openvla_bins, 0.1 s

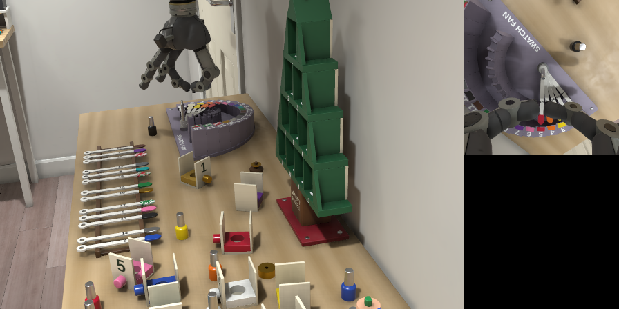R -96 -150 1365, 6 91 41, -82 -19 54, 5, tips 0 -15 158, 30 119 162, 0 13 160, -30 119 162. Camera 513, -6 -91 -41

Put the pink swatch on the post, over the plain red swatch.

124 131 116 129 133 130 8 128 128 128 128 128 128 128 128 128 128 128 128
